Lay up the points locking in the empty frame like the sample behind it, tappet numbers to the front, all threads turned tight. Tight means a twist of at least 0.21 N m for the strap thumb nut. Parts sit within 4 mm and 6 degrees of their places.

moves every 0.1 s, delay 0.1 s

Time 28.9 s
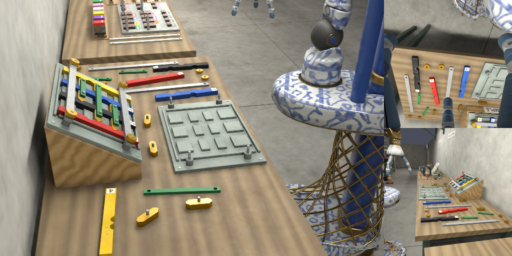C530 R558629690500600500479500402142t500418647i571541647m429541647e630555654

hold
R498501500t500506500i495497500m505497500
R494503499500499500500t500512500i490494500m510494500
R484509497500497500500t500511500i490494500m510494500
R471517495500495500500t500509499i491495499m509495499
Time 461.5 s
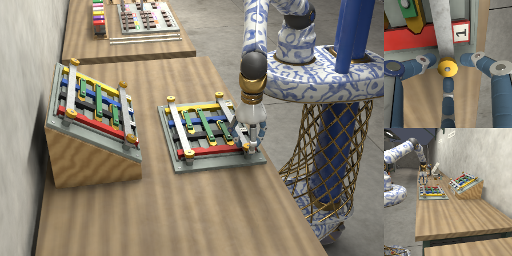C530 R539686538500600500598500478035t500475647i523514646m478513647e549583608

R500500500500478500500t500505500i496498500m504497500
Rt500505500i496498500m504497500
Rt500501500i496498500m504497500
R501500500500500500500i496498501m500500499
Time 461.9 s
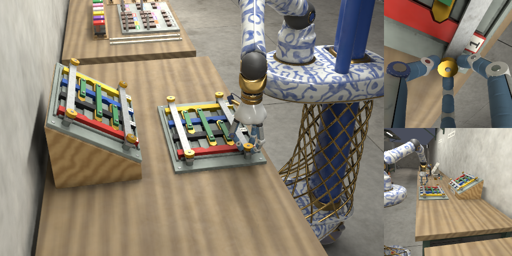C530 R539686537500600500600500509026t500479647i518511647m482510647e548584608

Rt500504498i498498499m504498498
Rt500511495i490494494m512493494
R500500501500513500500t500514494i487492492m516491492
R500500501500537500500
R500499501500554500500t500514495i486492493m515491492
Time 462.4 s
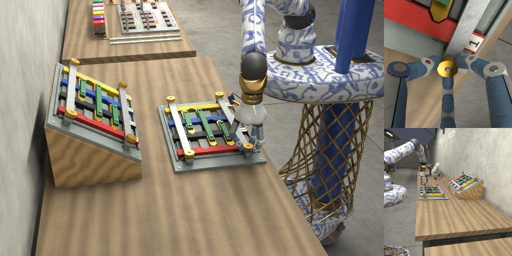C530 R539686537500600500600500502023t500480646i517510646m484509646e549583608

R500499501501560499500t500515494i484491492m517490491
R501499501501560499500t500517492i482490490m519489489
R501499501501560500500i481489489
R502499501500561500500
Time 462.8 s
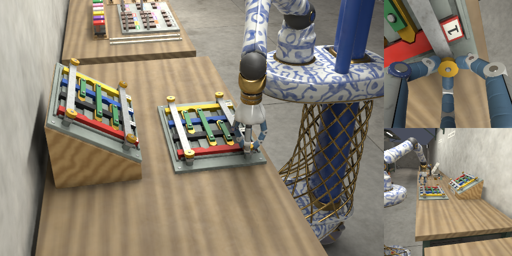C530 R538686537500600500560500420022t500481646i517510646m484509646e556580605

R502499501500561499500i482488489m520489488
R502499501500560499500
R502499501501560499500
R502499500501560499500
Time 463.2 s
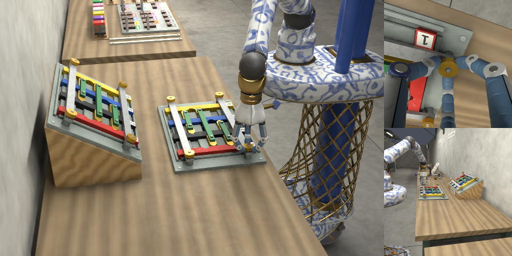C530 R538686538500600500475500403022t500481646i517511646m484509646e562579603

R502499500501560499500
R502499500500561500500
R502499500500561500500
R502499500500560500500e519500492
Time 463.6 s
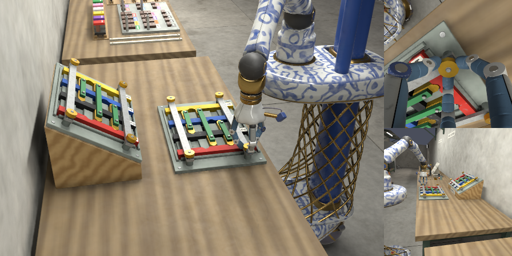C530 R538686538500600500408500460022t500481646i517511646m484510646e568578600

R501499500501560499500
R501499499501560499500
R501499500500560500500i480488488m518487489
R500499500500560500500t500508497i490494495m510493495
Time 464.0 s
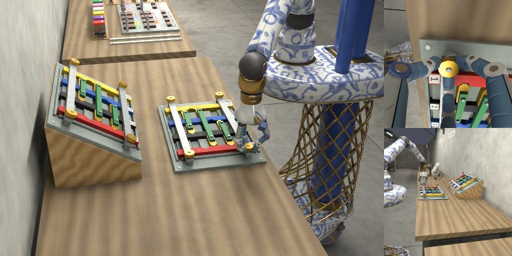C530 R538685538500600500407500536022t500481646i518510646m485510646e574579597

R500499500501560500500t500501500i499500500m500501500
Rt500499500i501501500m499501500
R500499500500488500500t500499499i501501500m499501500
R499499501499456500500t500498499i501501499m499500499
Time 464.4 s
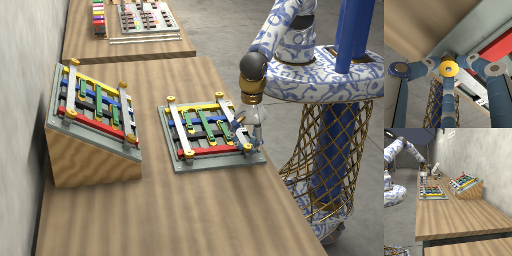C530 R538685538500600500457500590026t500480647i519511647m483511646e579580595

R499499500499445500500t500498500i502501500m498501500
R500499500499443501500t500494500i506503500m494503500
R501500500499444501500i505502500
R500500500500444500500t500496500i502501500m495502500
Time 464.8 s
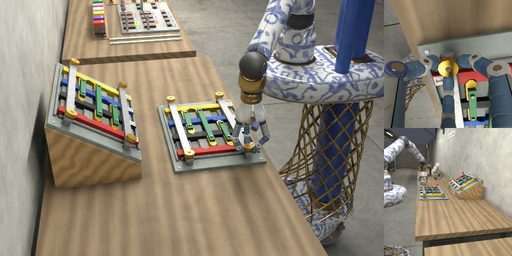C530 R538685538499600500404500527035t500475646i523514646m479513646e572578598

R500499500500444500500
R500499500499445500500
R500499500499445500500
R500500500500444500500
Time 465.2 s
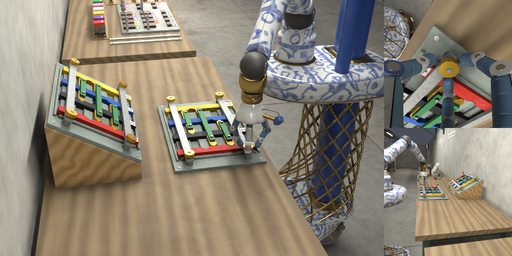C530 R539685538500600500415500447039t500472646i524514646m476514646e566578601

R500500500500444500500
R500500500499445500500
R500500500499445500500
R500500500500444500500
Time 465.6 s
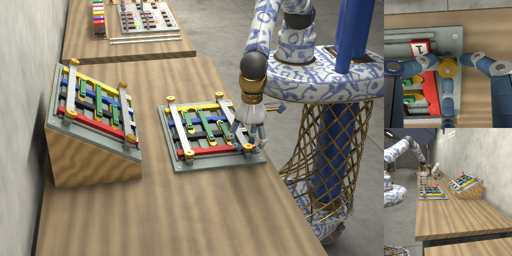C530 R538685538500600500473500404040t500472646i524514646m476514646e561579603

R500500500500444501500
R500500500499444500500
R500500500499444500500
R500500500500445501500t500505500i496498500m503498500
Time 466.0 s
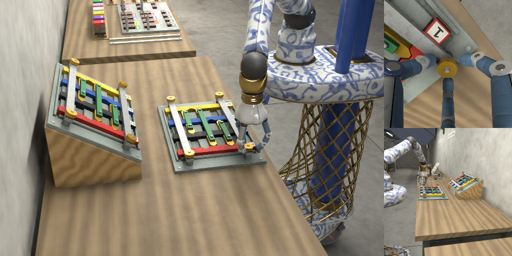C530 R539686538500600500562500422040t500472646i524514646m476514646e554581606

R500501501500445501500
R500500500500457500500t500505500i496498500m503498500
R500500500500479500500t500505500i496498500m504498500
Rt500504500i496498500
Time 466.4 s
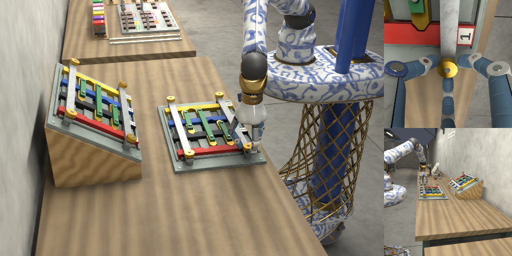C530 R539686538500600500597500476032t500477646i520512646m479512646e550582608

Rt500502500i496497500m504498500
Rt500499500i496497500m504498500
R501500500500512500500t500504499i497498499m503498499
R501499500500532499500t500512495i488493493m511493494
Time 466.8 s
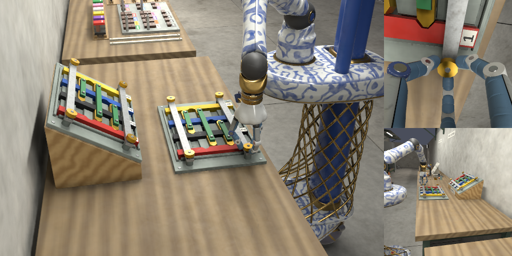C530 R539686538500600500598500479026t500478647i517510647m482511647e551582607

R500499500500547499500t500520491i479489487m520488488
R500499500500552500500t500522489i477487485m523486485
R501499500500552500500
R501499500500552499500
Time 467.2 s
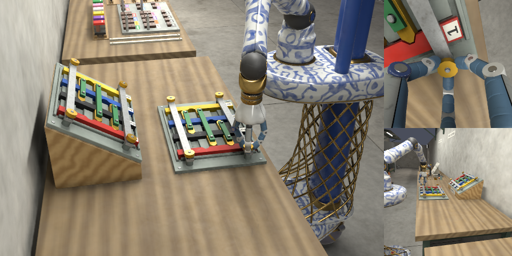C530 R539686538500600500562500422022t500480646i516510646m483510646e555580605

R501499500500553499500i478486485
R501499501501553500500
R501499501501552500500
R501499501500552499500
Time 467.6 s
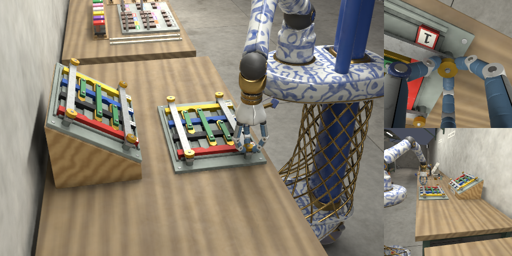C530 R538686538500600500488500401022t500481646i515510646m483511646e561579603

R501499501500552499500
R501499501500552500500
R501499501501553500500i478484485m522484485
R501498501501553499500
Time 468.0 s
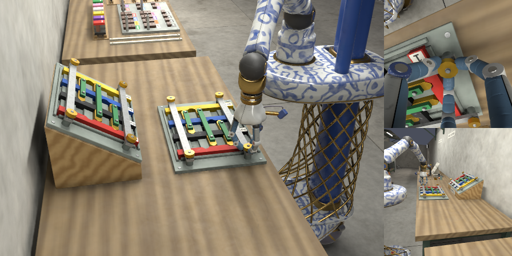C530 R538686538500600500422499438022t500481646i515511646m483511646e566578600

R501498501500547499500e515499494
R501499501500539500500
R501499501500533500500
R501498501500531500500m521483486
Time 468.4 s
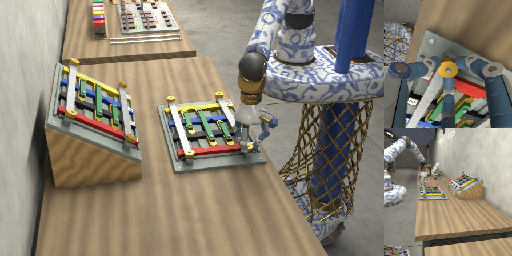C530 R538686538500600500400500499022t500481646i516509646m484511646e572579598

R501498500501530500500
R501499500501530499500i476487485m519483486
R501499500500531499500
R501498500500531500500
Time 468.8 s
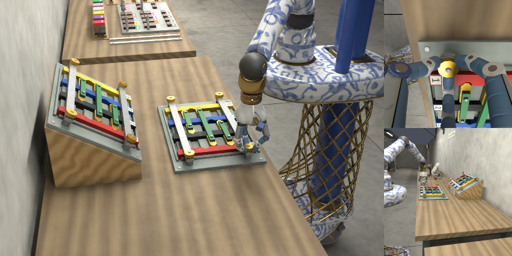C530 R538686538500600500407500538022t500481646i517509646m484510645e574579597

R501498500501531500500
R500498500501531500500i474488484m519486487
R500498500500531500500
R499499500500531500500
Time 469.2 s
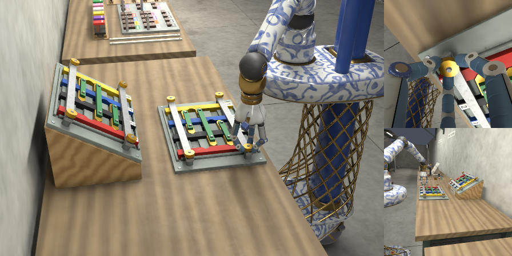C530 R538685538500600500434500575022t500481646i519508646m485509645e577580596

R499499500500526500500i471491484m516484488
R500499501501518500500
R501498502501513500500i471496484m516480487
R501498502500511500500
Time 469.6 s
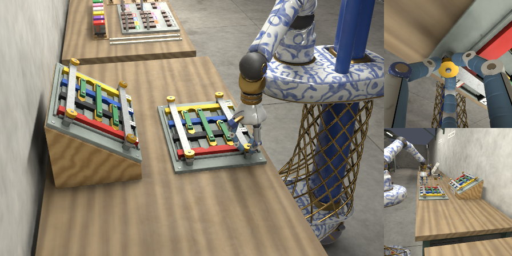C530 R538685538500600500468500595021t500482646i519503646m487513645e580581594

R500499502500510500500t501519490i470499484m514477487
R500499501500500500500
Rt501519490i469501485m514476487
R501499501t501519490i469502485m514475487
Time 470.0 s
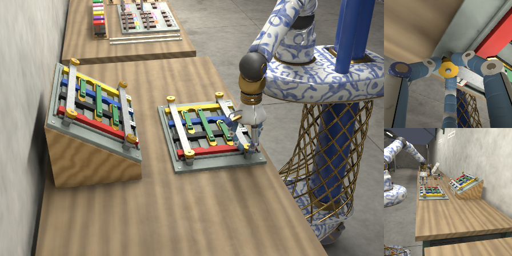C530 R538685538500600499474500597021t500482646i518503645m486513645e580581594

hold
R501499501500500500500t501518490i469502484m514474486
hold
R501499501500505500500t501518490i468503484m514473485
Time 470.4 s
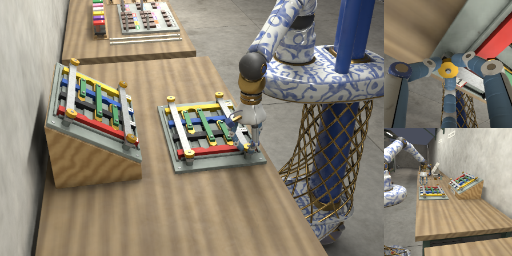C530 R538685538500600499473501596021t500482646i518504645m485513645e580581594

R501499501500510500500
R502499502500509500500t501518490i468504484m514473485
R502499502500505500500t501518491
Rt501518491m515473485
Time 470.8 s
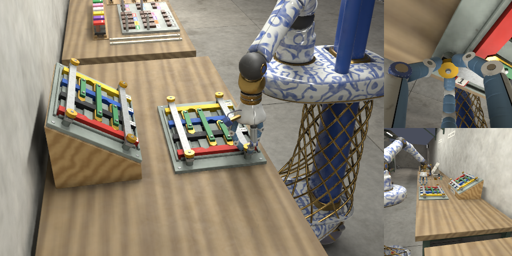C530 R538685538499600499483501599021t500482646i518505645m484512646e581581594

Rt501518491m515473485
R500499501500500500500t501518491
Rt501518491
R501499501t501518490
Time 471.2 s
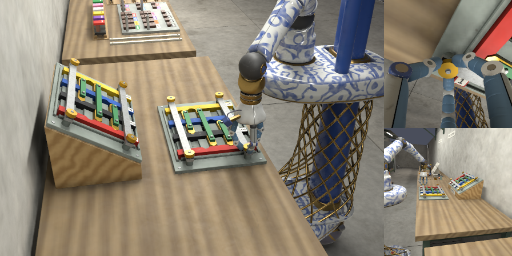C530 R537685537499600499483501598021t500482646i517505645m482511646e581581594

Rt501518490
Rt501518490
R500499500500500500500t501518491
Rt501517491
Rt501517491m517473484
R501499501t501517491
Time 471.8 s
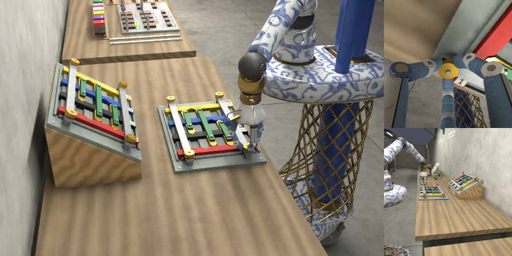C530 R537685537500600499481501598021t500483645i516506645m481511646e581581594

R500500500500500500500t501517491
Rt501517491i470502485m518474484
Rt501517491
Rt501517491
R501499501500501500500t501512494i479497489m515482489
R502499501500495500500t500504499i494500498m504494498
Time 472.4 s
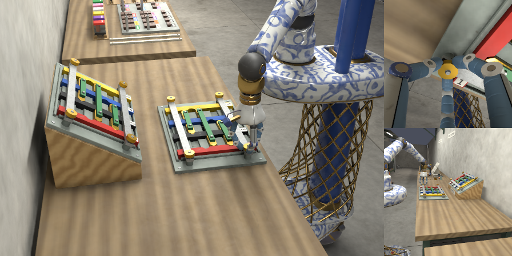C530 R537685537500600499480501598021t500483645i516506645m480510646e580581594

R503499502500487500500t500499500i500501500m499500500
R503498502500483501500t500499500i500501500m499501500
R502497502500481501500t500499499i500501499m498501500
R501494501500480500500t500499499i500501499m497502500
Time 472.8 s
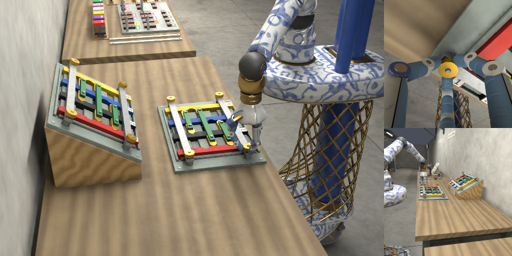C530 R538685538499600499461500592027t500480646i519507646m480511646e580580595

R500490501500480500500t500495499i504504499m495503500
R500485501500480500500t500493500i504505500m497502500
R500479501500480500500i504505501
R499473500500480500500t500497501m500501500
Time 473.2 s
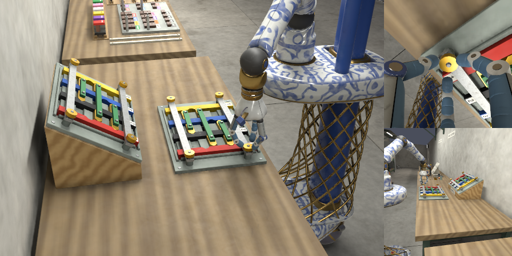C530 R538680538499600500435500576037t500473646i523512646m476513646e578576598

R499470500500481500500
R500467500500482500500
R500467500500483500500
R500468501500485500500
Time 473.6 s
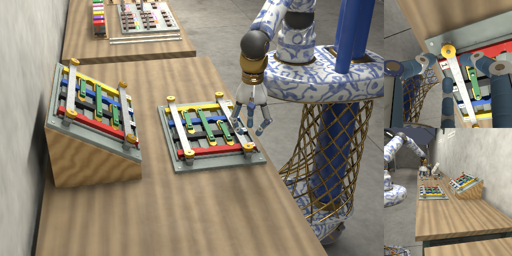C530 R538667538499600499417500555040t500472647i524513646m476514646e578571602

R500472501500488500500
R500479500500492500500
R500487500500495500500
R500494500
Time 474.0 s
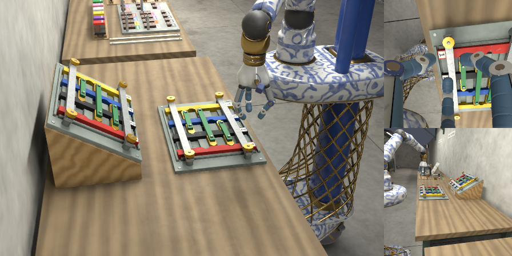C530 R538656538499600499409500541040t500472647i524513646m476514646e577567605

hold
hold
hold
hold
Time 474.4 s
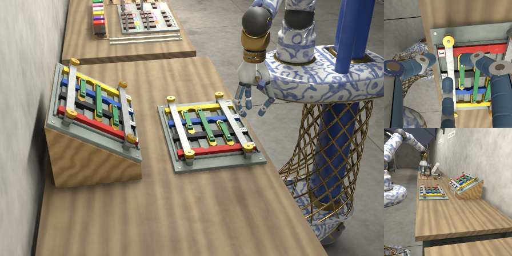C530 R538655538499600499408500540040t500472647i524513646m476514646e577567605

hold
hold
hold
hold
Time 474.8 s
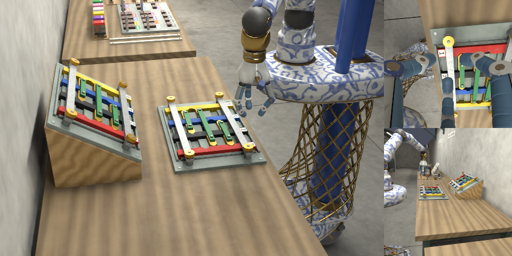C530 R538655538499600499408500540040t500472647i524513646m476514646e577567605

hold
hold
hold
hold
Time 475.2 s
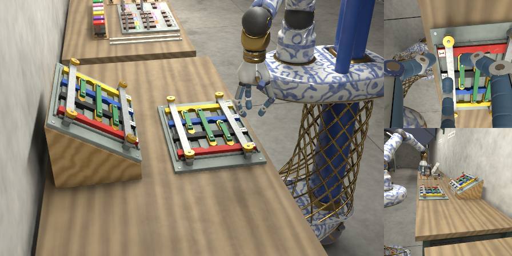C530 R538655538499600499408500540040t500472647i524513646m476514646e577567605

done
